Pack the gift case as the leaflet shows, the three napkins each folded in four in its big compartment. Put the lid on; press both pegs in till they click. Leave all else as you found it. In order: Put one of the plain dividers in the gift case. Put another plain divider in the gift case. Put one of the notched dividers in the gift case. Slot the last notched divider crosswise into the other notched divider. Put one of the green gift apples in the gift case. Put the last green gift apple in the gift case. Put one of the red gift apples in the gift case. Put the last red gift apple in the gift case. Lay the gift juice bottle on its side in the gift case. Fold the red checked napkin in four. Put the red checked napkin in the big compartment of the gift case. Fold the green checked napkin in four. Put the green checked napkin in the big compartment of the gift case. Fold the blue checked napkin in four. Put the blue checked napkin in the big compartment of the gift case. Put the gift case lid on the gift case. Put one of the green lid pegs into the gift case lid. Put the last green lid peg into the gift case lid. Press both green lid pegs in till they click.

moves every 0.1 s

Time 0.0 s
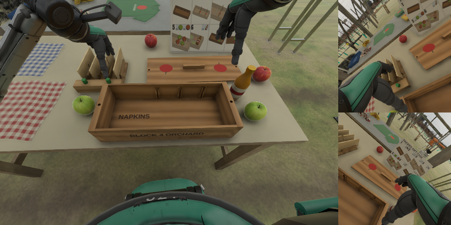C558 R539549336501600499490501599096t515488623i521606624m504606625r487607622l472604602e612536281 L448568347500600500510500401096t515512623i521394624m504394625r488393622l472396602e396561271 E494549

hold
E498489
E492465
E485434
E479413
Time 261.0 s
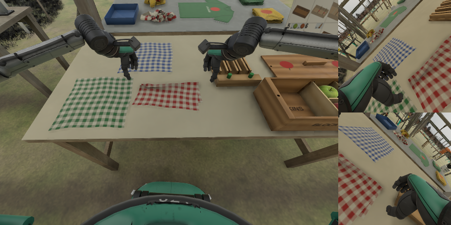C556 R540589356500600500487500599051t514514624i521580625m504580625r488581622l472583609e607529276 L459588362500600500479500402051t515486624i521420626m504420625r487419622l473417610e390544282 E503549

L500498500
hold
hold
hold
R499500499500498501500t501502500i500498500m500498500r500498500l500498500
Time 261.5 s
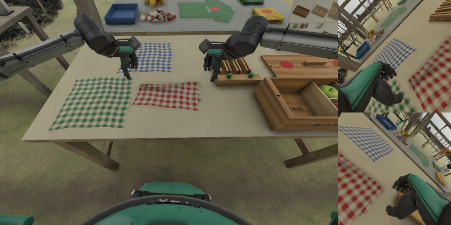C556 R540589356500600500486500599051t514514624i521580625m504580625r488581622l472583609e608528276 L459587362500600500479500402051t515486624i521420626m504420625r487419622l473417610e390543281 E503549

R498501497500496501500t501506500m500499500r500495500l500495500
R498502495499492502500t500503500m500498500r500498500l500499500
R497504493498489502500t500503500i500499500m500499500r500495500l501496500
R495505491497486503500t500509499i500495500m500497500
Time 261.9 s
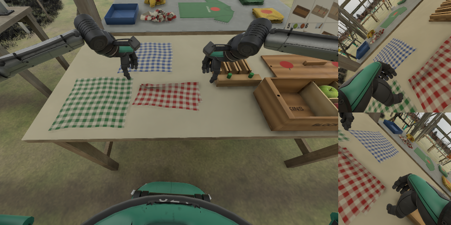C556 R539590354497600498475501597044t515518624i521578625m504578625r488576622l472579609e609529275 L459587363500600500479500402051t515486624i521420626m504420625r487419622l473417610e390543281 E503549

R494505489496484503500t500503500m500496500r500495500l500496500
R494505489496483504500t500502500i500496500m500495500l500497500
R494506489496483504500t500501501i500496500m500495500r500496500l500496500
R495506489497483504500t500499500i500499500m500498500l500496500
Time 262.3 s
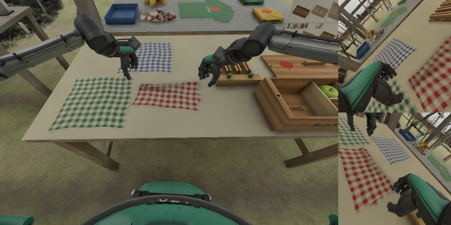C556 R536592349493599491453504588034t515523624i521571625m504572625r488571622l473574609e610531273 L459587363500600500479500402051t515486624i521420626m504420625r487419622l473417610e390543281 E503549

R494505489497483504500t500504500i500498500m500499500r500496500l500496500e501502499
R494506488496483504500t500501500m500498500l500499500
R494506489496483503500t500503500i500496500m500495500r500496500l500496500
R494506488496483503500t500503500i500496500
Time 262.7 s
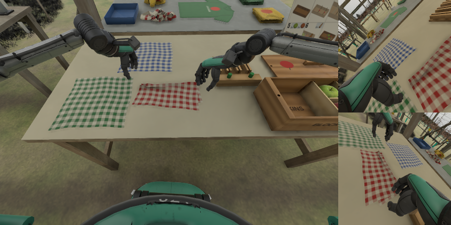C556 R534594344491598485433506574029t515525624i521569625m504568625r488567622l472570610e610532273 L459587362500600500479500402051t515486624i521420626m504420625r487419622l473417610e390543281 E503549

R494505489497483504500i500496500m500495500r500496500l500495500
R493506488496482504500t500503500i500496500m500496500
R494506489496482504500t500503500i500496500m500495500r500496500l500496500
R493506489496482504500t500503500i500496500
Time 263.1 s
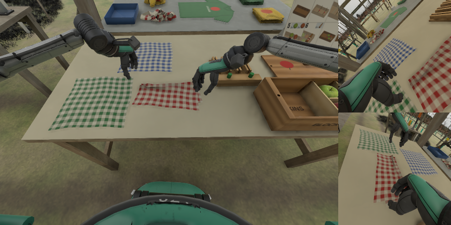C556 R531597340490597478417505556020t515529624i521564625m504563625r488562622l472565610e609536274 L459587362500600500479500402051t515486624i521420626m504420625r487419622l473417610e390543281 E503549

R493506489497483504500t500504500i500496500m500495500r500496500l500496500
R493506488497483503500t500504500i500496500m500497500
R494506488496483503500t500504500i500497500m500498500e491507508
R494507489496484503500t500502500i500499500e490505509
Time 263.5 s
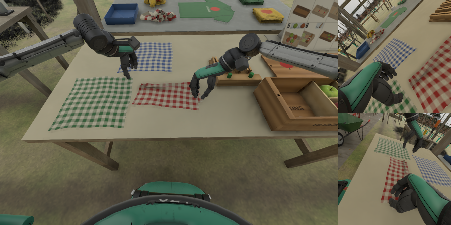C556 R529599335492595471406502534011t515533624i521559625m504559625r488559622l472562610e606540277 L459587362500600500479500402051t515486624i521420626m504420625r487419622l473417610e390543281 E503549

R494507491497485503500t500505498i500497499m500498499
R495509492498488502500t499501500i500499500m500499500
R497510494498492502500t500503500i500498500m500499500
R498512496499496501500t501510497i499495498m500498499
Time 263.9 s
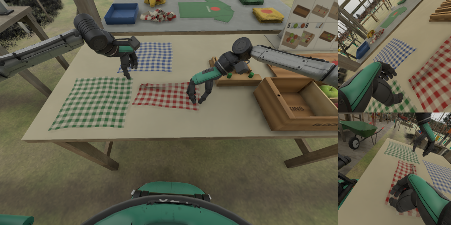C556 R527603332493594467402500520006t515537624i521557625m504558625r488559622l472562610e602543280 L459587362500600500479500402051t515486624i521420626m504420625r487419622l473417610e390543281 E503549

R499513499t500500501i500501500m500501500
R500513500500499500500
R500510500t499494502m500501501
R500507500500500500500
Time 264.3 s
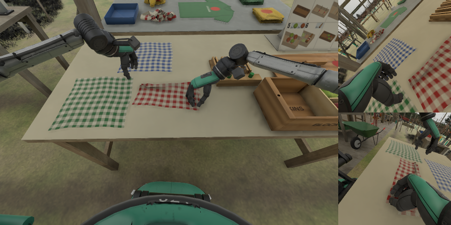C556 R527607332493594467402500518008t515536624i521558625m504559625r488559622l472562610e601545280 L459587362500600500479500402051t515486624i521420626m504420625r487419622l473417610e390543281 E503549

R500505500
hold
hold
hold
R500499500501500499500
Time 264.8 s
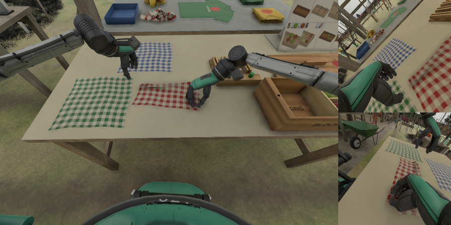C556 R527608332493594467402500519009t515535624i521559625m504558625r488559622l472562610e601546280 L459587362500600500479500402051t515486624i521420626m504420625r487419622l473417610e390543281 E503549

R500499499503500499500
R500498498506500498500
R500499498509500497500
R500498498512500496500
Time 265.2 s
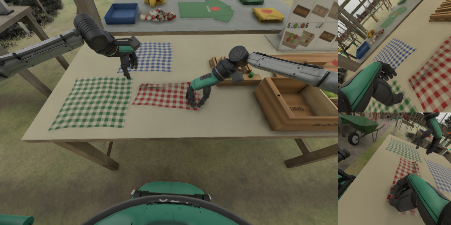C556 R527608332496596474402501519009t515535624i521559625m504558625r488559622l472562610e603544279 L459587362500600500479500402051t515486624i521420626m504420625r487419622l473417610e390543281 E503549

R500498497514500496500
R500497497515500496500e512488491
R500498497515500496500
R500499497515500495500
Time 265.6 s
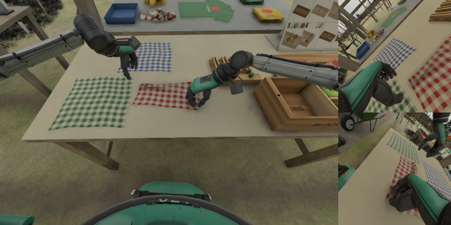C556 R527608331502600493402503520009t515535624i521559625m504558625r488559622l472562610e607540275 L459587362500600500479500402051t515486624i521420626m504420625r487419622l473417610e390543281 E503549

R500499496515500495500
R500498496515500495500
R500498497515500496500
R500499497513500496500
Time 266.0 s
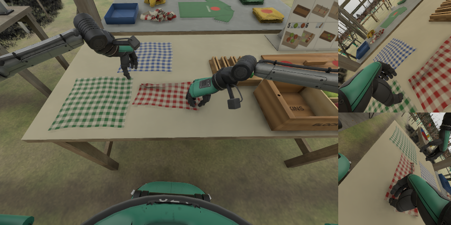C556 R527607331509599514402506521009t515535624i521559625m504558625r488559622l472562610e611538271 L459587362500600500479500402051t515486624i521420626m504420625r487419622l473417610e390543281 E503549

R500501498510500497500
R500502499507500498500
R500503499504500499500
R500502499502500499500
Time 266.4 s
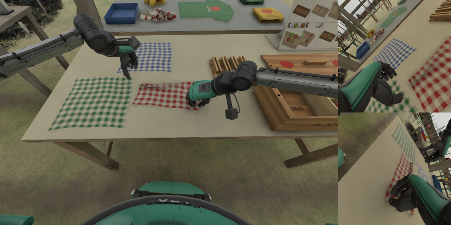C556 R528608331512596525403507521009t515535624i521559625m504558625r488559622l472562610e612538270 L459587362500600500479500402051t515486624i521420626m504420625r487419622l473417610e390543281 E503549

hold
R500501500
hold
R500500500
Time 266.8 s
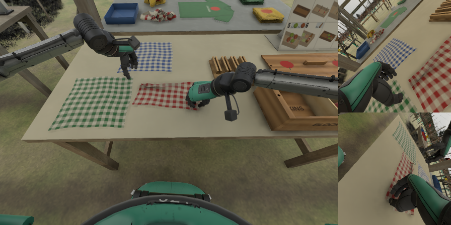C556 R528608331513596525403507521009t515535624i521559625m504558625r488559622l472562610e612538270 L459587362500600500479500402051t515486624i521420626m504420625r487419622l473417610e390543281 E503549

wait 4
R500500500
R500501500
R500502500
R500502499
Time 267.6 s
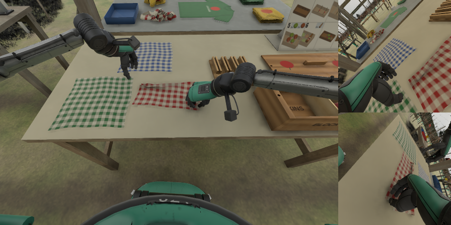C556 R528609331513596525403507521009t515535624i521559625m504558625r488559622l472562610e612539270 L459587362500600500479500402051t515486624i521420626m504420625r487419622l473417610e390543281 E503549

R500502499
R500502500
R500502500
R500502500
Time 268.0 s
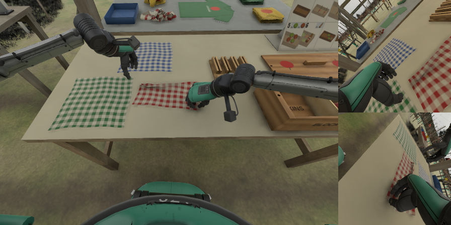C556 R527610331512596525403507521008t515535624i521558625m504558625r488559622l472562610e612539270 L459587362500600500479500402051t515486624i521420626m504420625r487419622l473417610e390543281 E503549

R500502499
R500500500i500500501
hold
Ri500501501
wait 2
Ri500502500
hold
R501500501
R501500502
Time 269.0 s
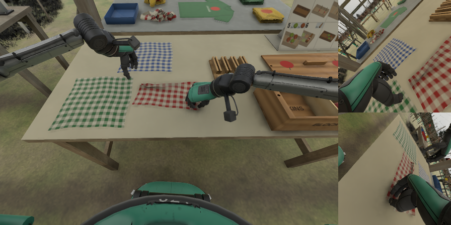C556 R528610331512596525403507521008t515535624i521558625m504558625r488559622l472562610e612539270 L459587362500600500479500402051t515486624i521420626m504420625r487419622l473417610e390543281 E503549

R502500504
R502500505
R503499505
R503499505
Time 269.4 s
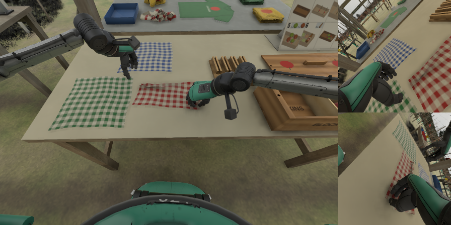C556 R528609332512596525403507521009t515535624i521559625m504558625r488559622l472562610e612539270 L459587362500600500479500402051t515486624i521420626m504420625r487419622l473417610e390543281 E503549

R503499505
R503500505
R503500505i500499500
R503500506
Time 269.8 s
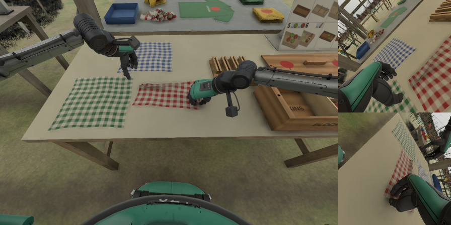C556 R530609334512596525403507521009t515535624i521559625m504558625r488559622l472562610e611539271 L459587362500600500479500402051t515486624i521420626m504420625r487419622l473417610e390543281 E503549

R503501506
R503501506
R503501505
R503501505
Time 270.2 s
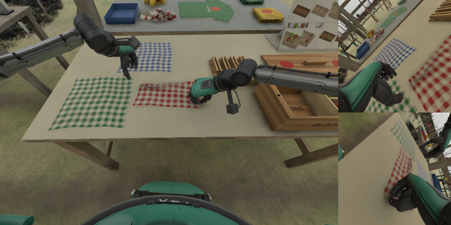C556 R531610337512596525403507521008t515535624i521558625m504558625r488559622l472562610e611539271 L459587362500600500479500402051t515486624i521420626m504420625r487419622l473417610e390543281 E503549

R503500505i500501500
R503500505
R503499505
hold
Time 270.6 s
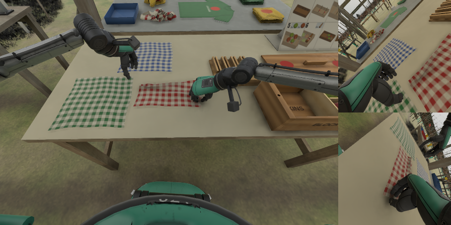C556 R532610339512596525403507521009t515535624i521558625m504558625r488559622l472562610e611539271 L459587362500600500479500402051t515486624i521420626m504420625r487419622l473417610e390543281 E503549

hold
hold
R500498500
R500496500t500497500i500503500m500503500r500503500l500502500
R499493501500499500500
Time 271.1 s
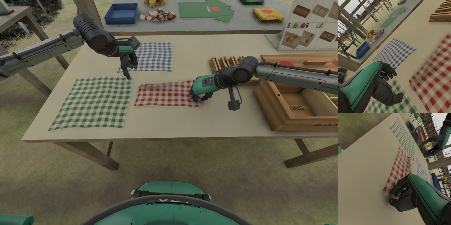C556 R532609339512596525403507521010t515534624i521559625m504559625r488560622l472562610e611539271 L459587362500600500479500402051t515486624i521420626m504420625r487419622l473417610e390543281 E503549

R498491501
R496490502498498501500t500496500i500504500m500504500r500504500l500504500
R493490502497498502500t500498500i500502500m500503500r500502500l500503500
R490490504496497502500t500494500i500506500m500507500r500506500l500507500
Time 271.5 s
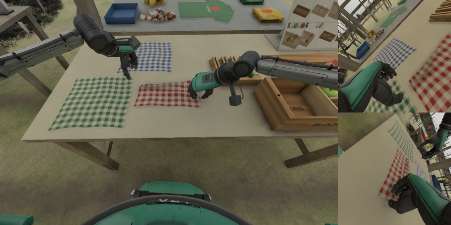C556 R530605340511597524402506519018t515530624i521564625m504563625r488564622l472566610e610538272 L459587362500600500479500402051t515486624i521420626m504420625r487419622l473417610e390543281 E503549

R488491505495496502500t500498500i500502500m500502500r500502500l500502500
R486492506494496502500t500493500i500507500m500506500r500506500l500506500
R486493506494496502500t500498500i500502500m500502500r500502500l501502500
R486493506494496502500t500493500i500507500m500507500r500507500l501507500
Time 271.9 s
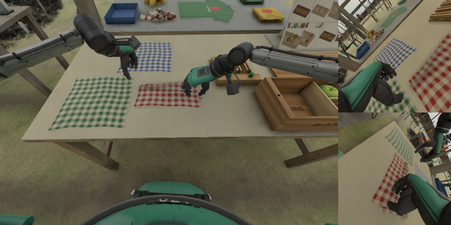C556 R525602342507598517401505513030t514525624i521569625m504569625r488570622l472572610e606539277 L459587362500600500479500402051t515486624i521420626m504420625r487419622l473417610e390543281 E503549

R486493505494495502500t501498500i500502500m500502500r500502500l500502500
R486492506495495502500t501493500i500506500m500506500r500506500l500506500
R486492506495496502500t500498500i500501500m500501500r500502500l500501500
R487493506495496502500t500493500i500506500m500506500r500507500l500506499
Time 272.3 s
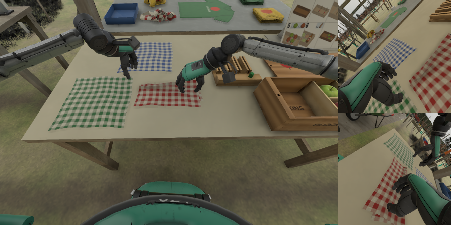C556 R520599344503599509400503506040t515519624i521574625m504574625r487575622l473577610e600539282 L459587362500600500479500402051t515486624i521420626m504420625r487419622l473417610e390543281 E503549

R487493505494496502500t500491500i500508500m500509500r500508499l500508500
R488494505495496502500i500508500m500508500l500507500
R489494504496497501500r500504500l500504500
R492496503497498501500
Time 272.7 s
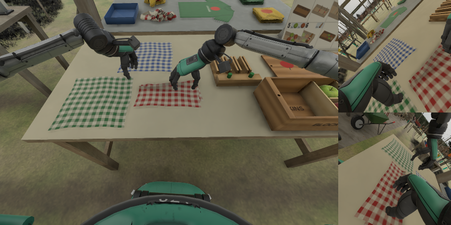C556 R515597346500600503400500501057t515511624i521583625m504583625r487583621l472585610e594540287 L459587362500600500479500402051t515486624i521420626m504420625r487419622l473417610e390543281 E503549

R495497502498499501500e493497505
hold
hold
hold
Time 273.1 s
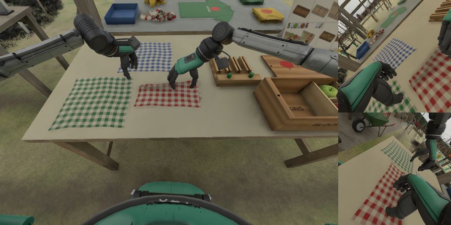C556 R513596346500600501400500500057t515511624i521583625m504583625r487584622l472585609e592540288 L459587362500600500479500402051t515486624i521420626m504420625r487419622l473417610e390543281 E503549

R497501500500499500500t500498500i500502500m500502500r500502500l500503500
R492502502l500502500
R485505503t500496500i500504500m500504500r500504500l500503500
R480507505500500499500t500498500i500502500m500502500r500502500
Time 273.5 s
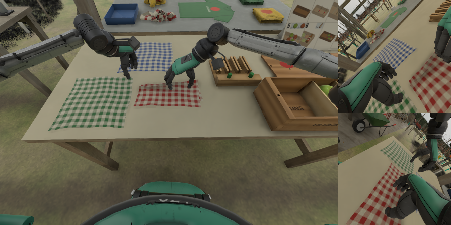C556 R509598347500600500400500499063t515508624i521586625m504586625r487587622l472589609e590540289 L459587362500600500479500402051t515486624i521420626m504420625r487419622l473417610e390543281 E503549

R475510505t500497500i500503500m500503500r500503500l500502499
R473512506500499499500
R477514505
R483513504l501499501
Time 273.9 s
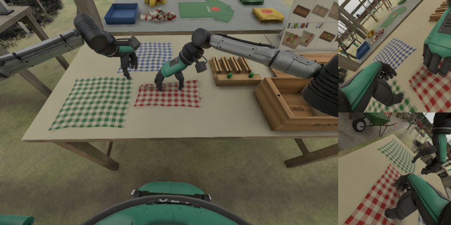C556 R500603350501600500400501498067t515506625i521588625m504588625r487589622l472590609e581543293 L459587362500600500479500402051t515486624i521420626m504420625r487419622l473417610e390543281 E503549

R492511503500500500500
R496510501l501500500
R499507500l500501500
R500505499
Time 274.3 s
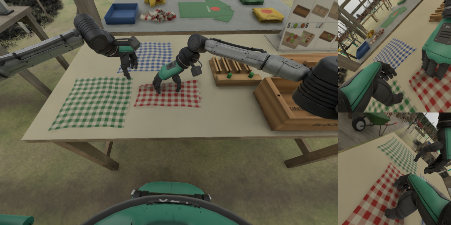C556 R498607350501600500400501498068t515506625i521588625m504588625r487589622l473590609e577545294 L459587362500600500479500402051t515486624i521420626m504420625r487419622l473417610e390543281 E503549

Re501497501
hold
hold
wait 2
R500500500
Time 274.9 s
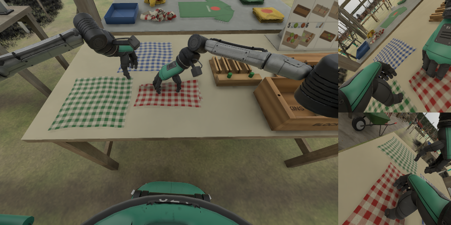C556 R498607350501600500400501498068t515506625i521588625m504588625r487589622l473590609e578544294 L459587362500600500479500402051t515486624i521420626m504420625r487419622l473417610e390543281 E503549

R500501500
R500502500
R500503500
hold
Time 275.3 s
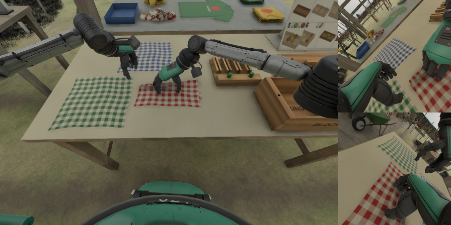C556 R498608350501600500400501498068t515506625i521588625m504588625r487589622l473590609e577545294 L459587362500600500479500402051t515486624i521420626m504420625r487419622l473417610e390543281 E503549

R500502500
R500502500
R500503500
R500502499
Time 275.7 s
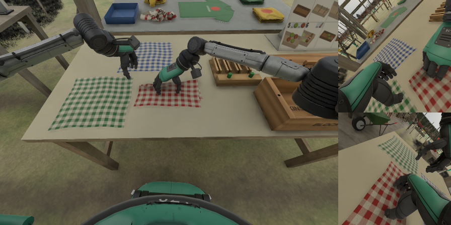C556 R498609350501600500400501498068t515506625i521588625m504588625r487589622l473590609e577545294 L459587362500600500479500402051t515486624i521420626m504420625r487419622l473417610e390543281 E503549

R500502499
R500502500
R500502500
R500502500
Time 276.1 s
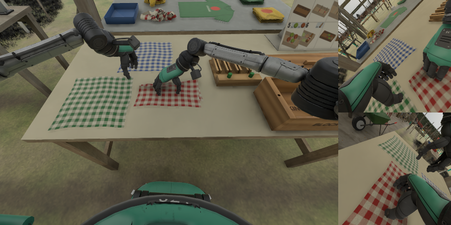C556 R498610350501600500400501498068t515506625i521588625m504588625r487589622l473590609e577546294 L459587362500600500479500402051t515486624i521420626m504420625r487419622l473417610e390543281 E503549

R500502500
R500502500
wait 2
R501502500500500500500
R501502500502500501500
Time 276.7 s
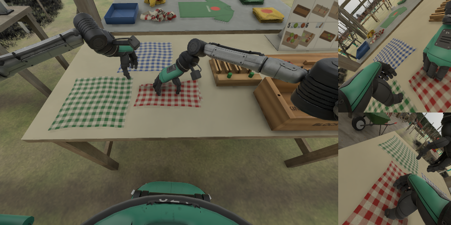C556 R498610350500600500400500498068t515506625i521588625m504588625r487589622l473590609e577546294 L459587362500600500479500402051t515486624i521420626m504420625r487419622l473417610e390543281 E503549

R501503499502500502500
hold
hold
hold
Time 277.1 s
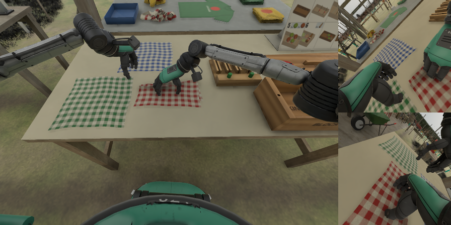C556 R498610350499600502400499498068t515505624i521588625m504588625r487589622l473590609e578547294 L459587362500600500479500402051t515486624i521420626m504420625r487419622l473417610e390543282 E503549

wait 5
R500502500500500500500
R500502500500500499500t500505500i500495500m500495500r500496500l500495500
hold
R501502500i500495500m500495500r500495500l500496500
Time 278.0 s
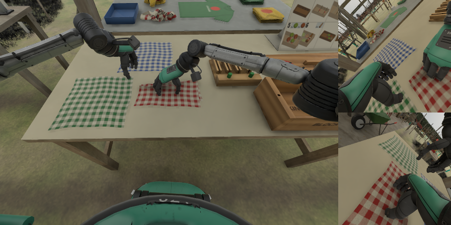C556 R498610350500600502400500498063t515508624i521586625m504585625r487586622l473585609e578546294 L459587362500600500479500402051t515486624i521420626m504420625r487419622l473417610e390543281 E503549

Rt500505500i500495500m500495500r500495500l500495500
Ri500495500m500495500r500495500l500495500
Rt500505500i500495500m500495500r500495500l500495500
Rt500504500i500495500m500495500r500495500l500495500
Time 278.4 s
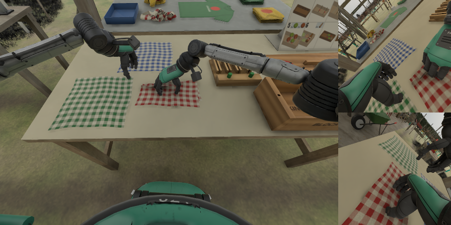C556 R498610350500600502400500498054t515511624i521581625m504580625r487580622l473580609e578546294 L459587362500600500479500402051t515486624i521420626m504420625r487419622l473417610e390543281 E503549

Rt500504500i500495500m500495500r500495500l500495500
Rt500505500i500495500m500495500r500495500l500495500
Rt500505500i500495500m500495500r500494500l500495500
Rt500505500i500495500m500495500r500494500l500495500
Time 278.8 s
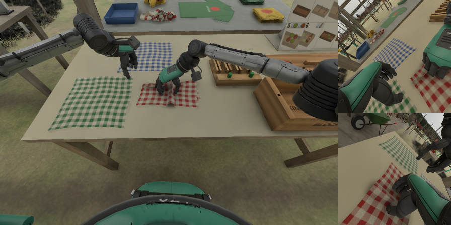C556 R498610350500600502400500498045t515515624i521576625m504573625r487573622l473573609e578546294 L459587362500600500479500402051t515486624i521420626m504420625r487419622l473417610e390543281 E503549

Rt500505500i500495500m500495500r500494500l500495500
Rt500505500i500495500m500495500r500494500l500495500
Rt500505500i500495500m500495500r500494500l500495500
Rt500506500i500495500m500494500r500494500l500495500
